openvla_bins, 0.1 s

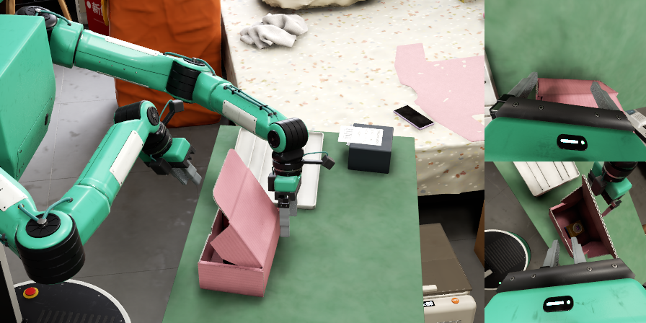R -115 37 1739, 47 58 67, 82 1 -58, 25. L 108 138 1837, 3 94 33, -20 33 -92, 110. Base. Camera 1290, -2 -80 -59

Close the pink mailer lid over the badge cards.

130 123 130 123 116 123 58 123 137 126 127 128 130 255 128 128 128
